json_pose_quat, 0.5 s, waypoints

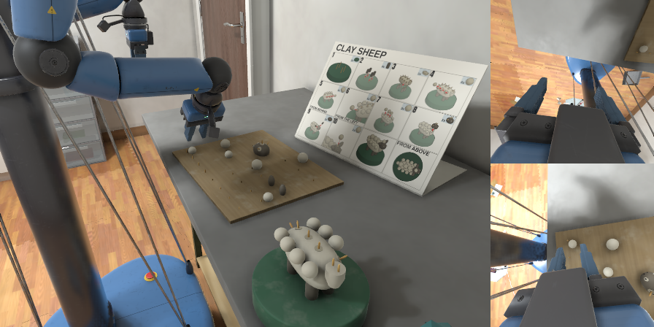R 267 -38 79, -11 58 -81, 99 13 -4, 31. L 177 216 201, -7 0 -100, 0 -100 0, 94. Base. Camera 59 -916 454, 32 82 -47, 92 -38 -4
{"right": {"position": [0.267, -0.038, 0.079], "rotation": [0.246, -0.632, -0.711, -0.188], "gripper": 0.031}, "left": {"position": [0.177, 0.216, 0.201], "rotation": [0.002, -0.999, -0.001, 0.035], "gripper": 0.094}, "base": [0.000, 0.000, 0.000]}

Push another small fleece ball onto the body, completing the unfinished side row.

{"right": {"position": [0.258, -0.006, 0.060], "rotation": [0.274, -0.567, -0.749, -0.207]}, "left": {"position": [0.177, 0.216, 0.200]}}
